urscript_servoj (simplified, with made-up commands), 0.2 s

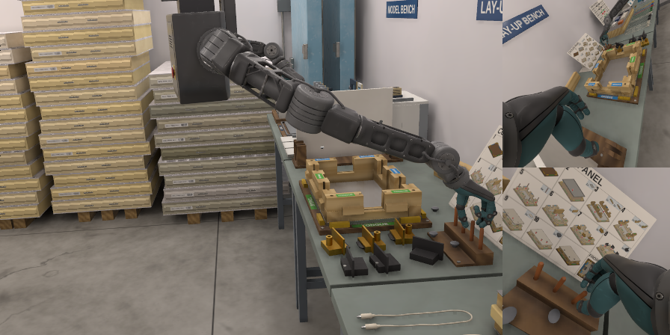R joints 48 54 -63 48 79 -30 0, 628 -577 89, 1 1 -100, 99 -17 1, 24, tips 15 27 124, 24 66 125, 6 66 125, -10 40 66. L joints 68 95 -79 125 101 -45 -27, 412 335 296, 0 0 -100, -64 77 0, 53, tips 15 -13 124, 23 -80 125, 6 -81 126, -10 -40 66. Torso joints 501. Base. Camera -177 -1660 657, 18 94 -30, 98 -21 -6
right: servoj([0.8336, 0.9460, -1.1076, 0.8430, 1.3795, -0.5288, -0.0008])
right: rq_move(190)
right: set_thumb([0.015, 0.027, 0.124])
right: set_index([0.024, 0.066, 0.125])
right: set_middle([0.006, 0.066, 0.125])
right: set_ring([-0.010, 0.040, 0.066])
left: servoj([1.1802, 1.6566, -1.3827, 2.1808, 1.7689, -0.7927, -0.4798])
left: rq_move(115)
left: set_thumb([0.015, -0.013, 0.124])
left: set_index([0.023, -0.080, 0.125])
left: set_middle([0.006, -0.081, 0.126])
left: set_ring([-0.010, -0.040, 0.066])
set_torso([0.501])
set_base([0.000, 0.000, 0.0000])

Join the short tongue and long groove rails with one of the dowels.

right: servoj([0.8309, 0.9388, -1.1059, 0.8324, 1.3826, -0.5240, -0.0084])
right: rq_move(208)
right: set_thumb([0.015, 0.030, 0.124])
right: set_index([0.024, 0.063, 0.125])
right: set_middle([0.006, 0.063, 0.125])
left: rq_move(116)
left: set_thumb([0.015, -0.012, 0.124])
left: set_middle([0.006, -0.080, 0.126])
set_base([0.000, 0.000, 0.0002])
